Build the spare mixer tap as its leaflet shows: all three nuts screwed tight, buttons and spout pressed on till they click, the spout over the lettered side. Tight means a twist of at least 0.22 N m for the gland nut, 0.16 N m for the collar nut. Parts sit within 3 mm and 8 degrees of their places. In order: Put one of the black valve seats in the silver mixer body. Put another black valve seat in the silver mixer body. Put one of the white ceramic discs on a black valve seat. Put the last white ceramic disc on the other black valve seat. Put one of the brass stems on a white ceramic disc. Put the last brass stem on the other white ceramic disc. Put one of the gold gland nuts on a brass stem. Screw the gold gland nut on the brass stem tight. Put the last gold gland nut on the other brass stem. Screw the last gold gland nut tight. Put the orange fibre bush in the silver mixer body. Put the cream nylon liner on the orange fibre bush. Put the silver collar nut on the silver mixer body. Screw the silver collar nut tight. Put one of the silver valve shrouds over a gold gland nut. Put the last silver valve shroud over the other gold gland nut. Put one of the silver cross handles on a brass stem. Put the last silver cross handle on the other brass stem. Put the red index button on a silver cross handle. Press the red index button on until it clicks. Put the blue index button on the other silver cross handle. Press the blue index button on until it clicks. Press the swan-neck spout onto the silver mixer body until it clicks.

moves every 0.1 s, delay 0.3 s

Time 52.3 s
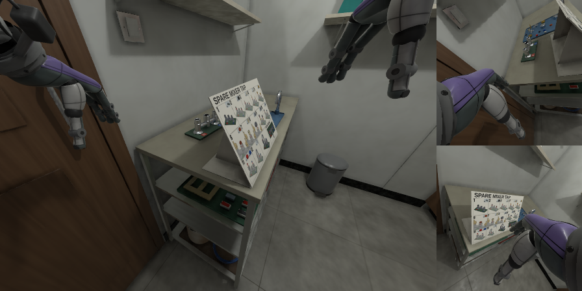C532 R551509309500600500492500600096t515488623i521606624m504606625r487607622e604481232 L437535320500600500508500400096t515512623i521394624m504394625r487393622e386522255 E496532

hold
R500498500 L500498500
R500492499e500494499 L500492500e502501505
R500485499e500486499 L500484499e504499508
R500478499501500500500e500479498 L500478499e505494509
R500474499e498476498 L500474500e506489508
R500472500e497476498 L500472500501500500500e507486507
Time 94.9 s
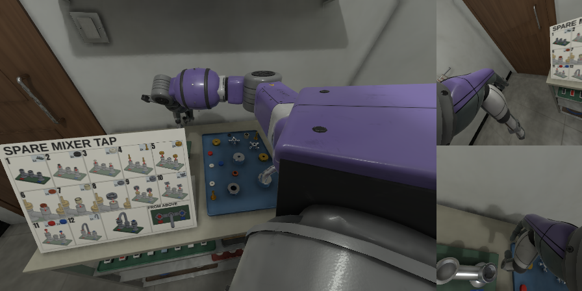C542 R464596385500600496533504594014t517527607i517568608m507543574r490540566e529541346 L394543207500600500586500449096t515512623i521394624m504394625r487393622e425532129 E440542

R531508509501519500500
R529507509501519499500
R528507509501519499500
R527506508500519499500
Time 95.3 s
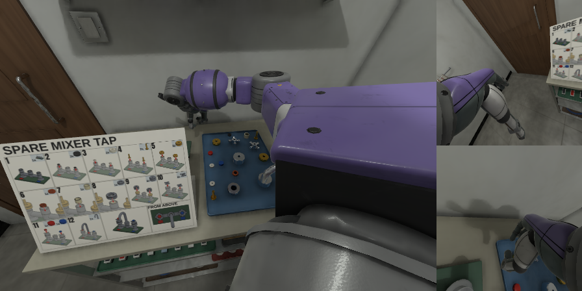C542 R478599389499600497557503582014t517527607i517568608m507543574r490540566e535541346 L394542207500600500586500449096t515512623i521394624m504394625r487393622e425532129 E441543

R525507507500519500500
R524506507501519499500
R522507507501519499500
R521507506501519499500
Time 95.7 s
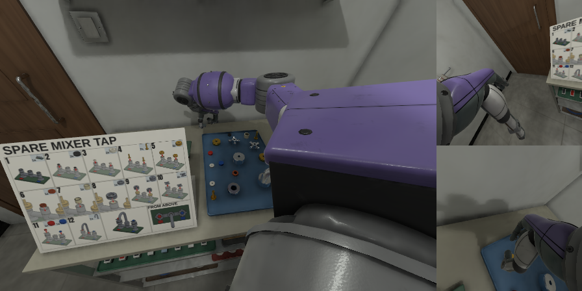C542 R490602393499600498578502563014t517527607i517568608m507543574r490540566e537542345 L394542207500600500586500449096t515512623i521394624m504394625r487393622e425532129 E441543

R520507506501517499500
R521507506501516500500
R527512508501514500500
R531518510500511500500
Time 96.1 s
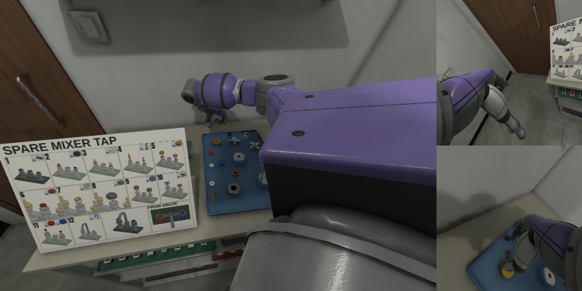C542 R499604396499600499592501540014t517527607i517568608m507543574r490540566e537543345 L394542207500600500586500449096t515512623i521394624m504394625r487393622e425532129 E440543

R524520508500508499500
R513518504500506499500e497502499
R503511500
R500504500
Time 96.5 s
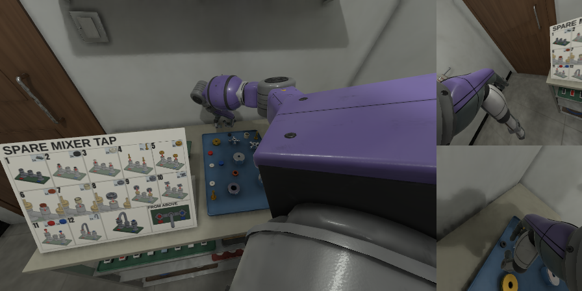C542 R509609399499600500598501521014t517527607i517568608m507543574r490540566e539544345 L394542207500600500586500449096t515512623i521394624m504394625r487393622e425532129 E441543

hold
hold
hold
hold
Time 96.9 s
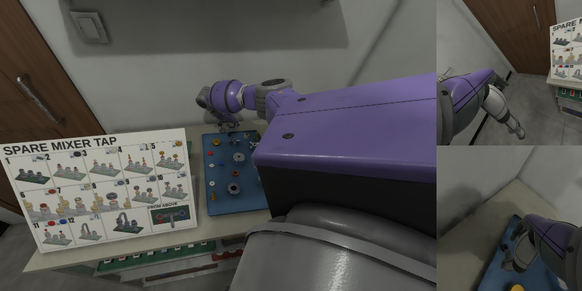C542 R513615400500600500599500515014t517527607i517568608m507543574r490540566e538545345 L394543207500600500586500449096t515512623i521394624m504394625r487393622e425532129 E441543

R504505500
R508510499
R507514499
R502514500
R500512500
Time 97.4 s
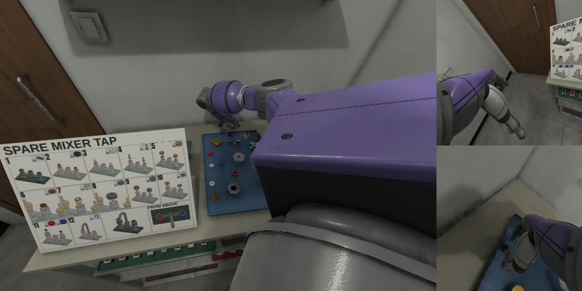C542 R514617400500600500599500516014t517527607i517568608m507543574r490540566e538546345 L394543207500600500586500449096t515512623i521394624m504394625r487393622e425532129 E441543

R500509500
hold
R500502500
hold
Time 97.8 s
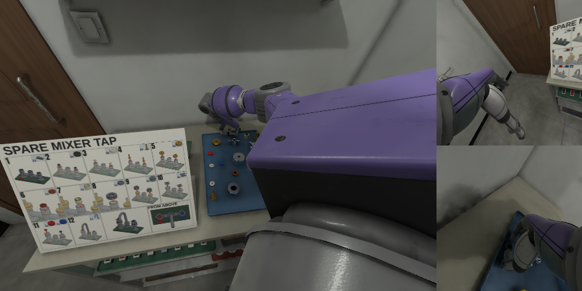C542 R515622400500600500599500516014t517527607i517568608m507543574r490540566e538548344 L394543207500600500586500449096t515512623i521394624m504394625r487393622e425532129 E441543

Rt501505500i501495500
hold
Ri500494500
Ri501494500
Rt499498499i500498499
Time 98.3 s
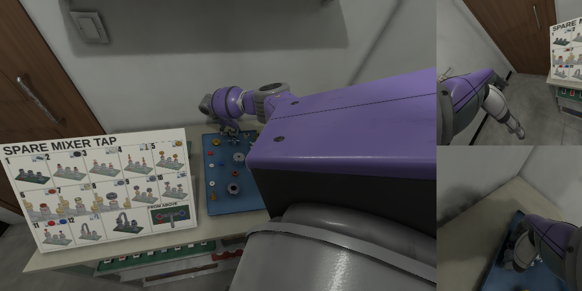C542 R515622400500600500599500516010t518529607i518565608m507543574r490540566e537548344 L394543207500600500586500449096t515512623i521394624m504394625r487393622e425532129 E440543

Rt500501498i501497498m500500498r500500498
Ri500498498m500500497r500500497
Rt500505499i500497499m500500497r500500497
Rm500500497r500500497
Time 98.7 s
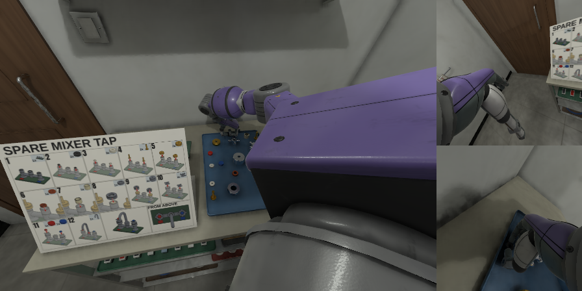C542 R515622400500600500599500516008t517529607i518561608m507543574r490540566e537548344 L394543207500600500586500449096t515512623i521394624m504394625r487393622e425532129 E440543

Ri501496499m500500497r500500497
Ri501495498m500500497r500500497
R500498500t500502499i500496498m500501498r500501498
R500494500
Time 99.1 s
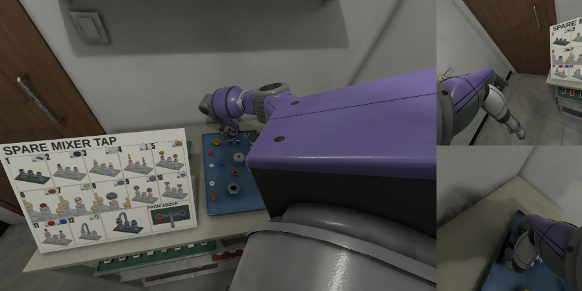C542 R515622400500600500599500516006t518531606i518561608m507543569r490540561e537548344 L394543207500600500586500449096t515512623i521394624m504394625r487393622e425532129 E440543

R497487499500498501500r500501500
R491478496500494500500m500500501r500500501
R484475493500491500500
R479479490500490500500
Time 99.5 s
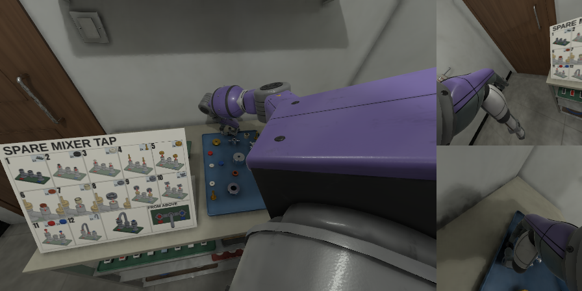C542 R515621400500600500599500516007t518531607i518561608m507544567r490541559e538548344 L394543207500600500586500449096t515512623i521394624m504394625r487393622e425532129 E440543

R479485490500489500500
R480489491500485500500
R481490492500482500500
R480491491500481500500
